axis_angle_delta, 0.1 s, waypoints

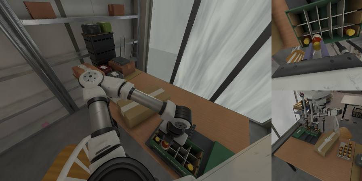R 361 -248 157, 0 0 -100, -89 -46 0, 24. Base. Head -21 41. Camera 249 -29 668, 70 -26 -66, -35 -94 0

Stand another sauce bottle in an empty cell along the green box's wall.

position: -0.1 0.1 -4.4; rotation: -0.63 -0.67 -0.40 0.1; gripper: 2.1
base: 0.0 0.0 0.0
head: 0.1 0.0
